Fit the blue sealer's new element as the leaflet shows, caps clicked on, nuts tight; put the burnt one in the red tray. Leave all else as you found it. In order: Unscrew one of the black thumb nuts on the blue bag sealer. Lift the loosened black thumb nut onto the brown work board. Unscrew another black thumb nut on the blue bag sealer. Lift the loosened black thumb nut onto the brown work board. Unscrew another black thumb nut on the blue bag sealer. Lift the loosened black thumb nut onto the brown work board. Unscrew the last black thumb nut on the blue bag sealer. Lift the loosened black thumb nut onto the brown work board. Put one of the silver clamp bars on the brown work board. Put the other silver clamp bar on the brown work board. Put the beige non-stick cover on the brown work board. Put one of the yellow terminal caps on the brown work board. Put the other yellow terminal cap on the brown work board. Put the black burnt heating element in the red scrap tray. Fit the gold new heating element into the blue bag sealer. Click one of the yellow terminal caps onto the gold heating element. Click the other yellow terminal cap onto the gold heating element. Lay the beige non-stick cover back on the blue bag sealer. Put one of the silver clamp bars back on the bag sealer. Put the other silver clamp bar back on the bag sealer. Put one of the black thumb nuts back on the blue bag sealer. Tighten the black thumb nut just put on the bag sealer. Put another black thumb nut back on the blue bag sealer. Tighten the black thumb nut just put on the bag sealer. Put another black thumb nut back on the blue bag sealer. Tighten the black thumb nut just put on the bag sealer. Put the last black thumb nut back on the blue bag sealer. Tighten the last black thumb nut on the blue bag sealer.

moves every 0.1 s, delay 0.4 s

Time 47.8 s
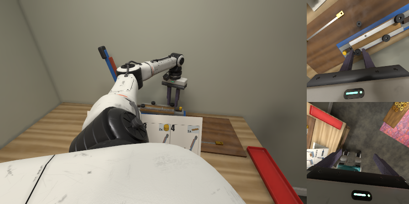C532 R594531227500600500519500402128e570498165 L528615421500600500419500558034e479548363 E580532

L500500500500554500500
L500500500500555500500
L500500500500555500500
L500500500500554500500
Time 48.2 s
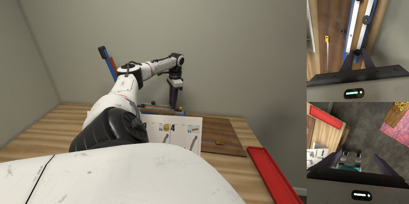C532 R594531227500600500519500402128e570498165 L528615421500600500489500599034e479549363 E580532

L500500500500550500479
L500500500500531500500
L500500500500511500500
hold
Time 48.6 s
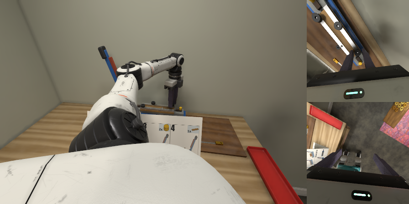C532 R594531227500600500519500402128e570498165 L528615421500600500566500575034e479549363 E580532

hold
hold
L500500500501496500500
L500500500501477500500
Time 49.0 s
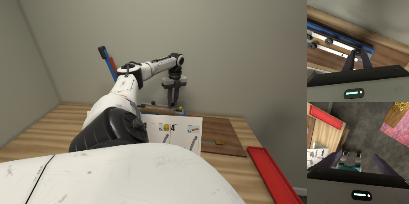C532 R594531227500600500519500402128e570498165 L528615421500600500594500535025e479549363 E580532

L500500500500456500500e501498501
L501500501500447500500
L501500501500446500500
L501500501500445500500
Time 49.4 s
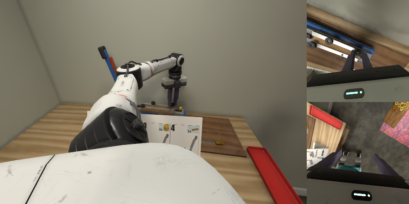C532 R594531227500600500519500402128e570498165 L528615421500600500591500542025e479549363 E580532

L501500501500445500500
L501500501500445499500
L501500501500445499500
L501500501500446500500
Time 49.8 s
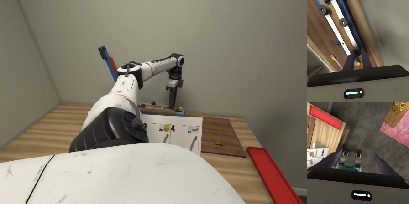C532 R594532227500600500519500402128e570498165 L528616421500600500534500594025e480549363 E580532

L501500501501446500500
L501500501501445500500
L501500502501445500500
L501500502501445500500
